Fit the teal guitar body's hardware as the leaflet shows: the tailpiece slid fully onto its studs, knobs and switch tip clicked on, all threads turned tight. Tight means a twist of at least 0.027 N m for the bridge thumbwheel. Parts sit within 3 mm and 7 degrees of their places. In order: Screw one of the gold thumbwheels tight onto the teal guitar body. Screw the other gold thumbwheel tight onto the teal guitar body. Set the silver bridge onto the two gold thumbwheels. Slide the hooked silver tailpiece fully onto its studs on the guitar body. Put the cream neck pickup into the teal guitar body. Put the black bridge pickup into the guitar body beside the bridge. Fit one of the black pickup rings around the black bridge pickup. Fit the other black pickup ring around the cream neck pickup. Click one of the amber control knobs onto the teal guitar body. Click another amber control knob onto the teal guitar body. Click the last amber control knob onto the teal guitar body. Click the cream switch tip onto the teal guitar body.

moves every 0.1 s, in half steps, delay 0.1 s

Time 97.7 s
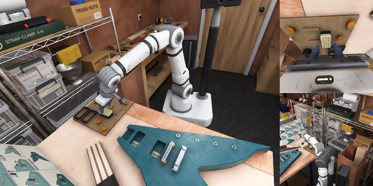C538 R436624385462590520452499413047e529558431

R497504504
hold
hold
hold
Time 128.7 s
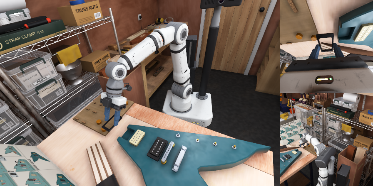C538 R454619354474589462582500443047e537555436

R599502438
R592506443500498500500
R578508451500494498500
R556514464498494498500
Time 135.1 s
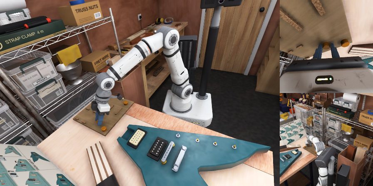C538 R427635372462589476553500415024e525559432

hold
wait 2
R504472499
R513446494500498500500
R549438483500492500500
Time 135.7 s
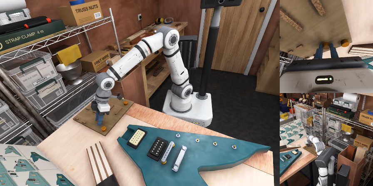C538 R427634372462589476553500415023e526559433

R583454470500486500500
R607468462500482500500
R612476458500478500500
R612482458500478500500
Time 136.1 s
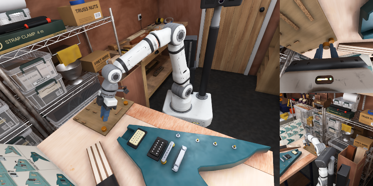C538 R441624367463589473559500419023e535556437

R612486458500476498500
R611488460500476498500
R611488460500474498500
R614490459500474500500
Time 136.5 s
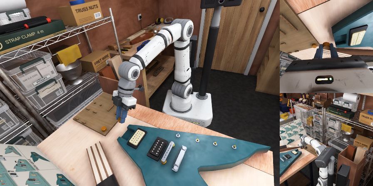C538 R463621358468589468571501430023e546554442

R614490459498472500500
R612494458498472498500
R611494460500472498500
R612496458500470498500
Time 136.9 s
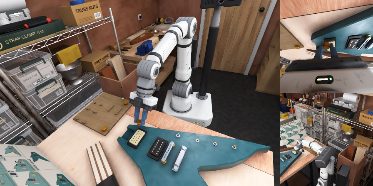C538 R486619350474589462583500444023e552553448

R614496459500470500500
R614498459498470498500
R614500459498470498500
R612502458500470498500
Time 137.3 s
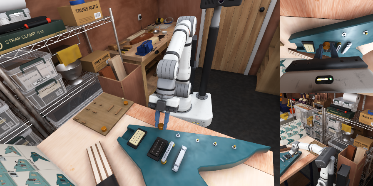C538 R509618342482589458592501462023e553554451

R612506458500470500500
R603510461500472498500
R590514467500476498500
R562516475500482498500
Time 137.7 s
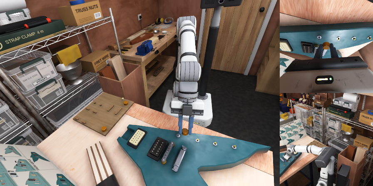C538 R530619334491589456598501481023e552553450

R539516484498490500500
R517512495
R506504499500498500500
hold
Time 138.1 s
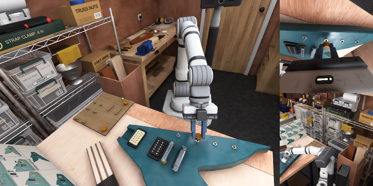C538 R540622331495589455599500489023e552554448

hold
R498500500
R498504500
R498510500500500498500
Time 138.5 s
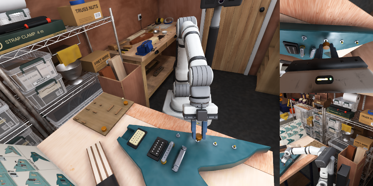C538 R540622331495589455599500490023e552554447

R500514500
R500514500
R500516500
R500518500
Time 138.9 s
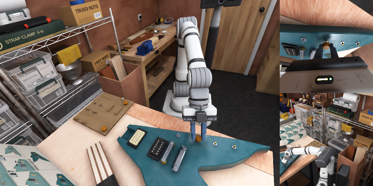C538 R540624331496589455599499490023e552554447

R500514500
hold
hold
R500512500
R500518500
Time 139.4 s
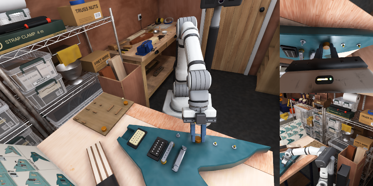C538 R540626331496589455599499490023e552553446

R500526500
R500530500
R500530500
hold
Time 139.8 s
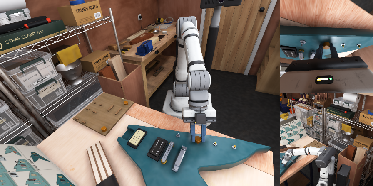C538 R540627331496588453599499490023e552553447

hold
R500522500
R500514500
R500506500
R500498500
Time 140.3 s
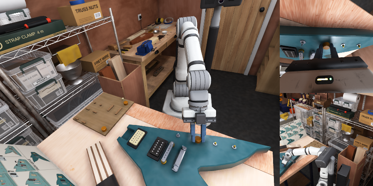C538 R540627331496588453599499490023e552554447

hold
hold
R500496500500500500515
hold
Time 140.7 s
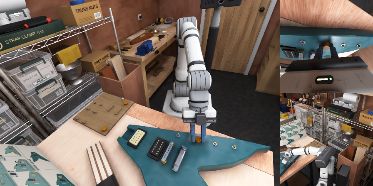C538 R540627331496589455599499490023e552554446

hold
hold
hold
hold
R498472502
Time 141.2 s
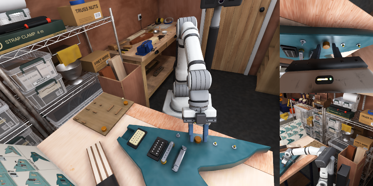C538 R540626331496589455599499490038e552554446

R491448507500502500500
R463446533500510500500
R434468561502520500500
R415486580502526500500
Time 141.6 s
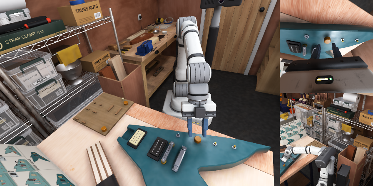C538 R537619333495589455599499487038e552553450

R410496583502528500500
R411502581504530501500
R411504581504530501500
R411506581504532501500
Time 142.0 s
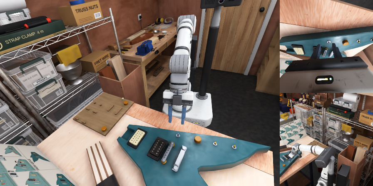C538 R518617351486590459594499467038e557554462

R408508583502534500500
R409510581502536500500
R411512581504536499500
R411512581504536499500
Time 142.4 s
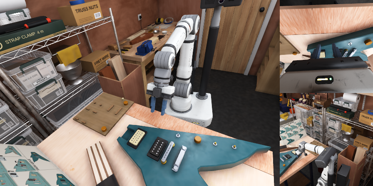C538 R500619367478591464584499446038e563555465

R411514581504536501500
R410514583504536501500
R411516581504538501500
R409520581502538498500
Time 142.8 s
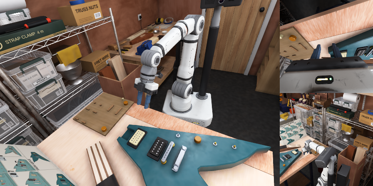C538 R485621382471591471571500429038e566555463

R411522579502536498500
R418522574502530500500
R429524564502526500500
R450524547502520500500
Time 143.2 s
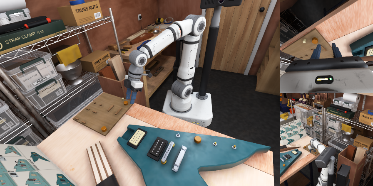C538 R467625397467592479552500415038e564555457

R467522527502512500500
R486514512
hold
hold
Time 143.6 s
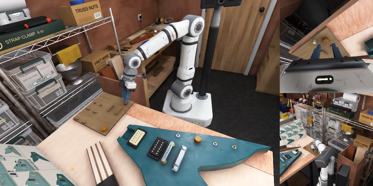C538 R460629404465592483544500410038e561554453

hold
R500512500
R500524500
R500532500
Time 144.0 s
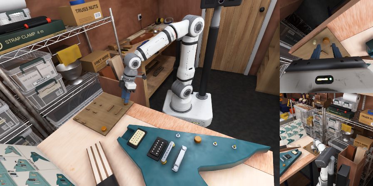C538 R460631404465592483544500410038e561554453

R500530500
R500520500
R500510500
hold
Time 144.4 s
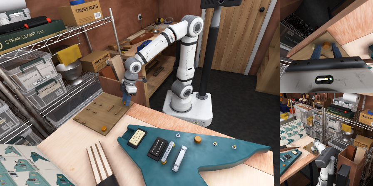C538 R460635404465592483544500410038e559554453

hold
hold
R500500500500502500462
hold
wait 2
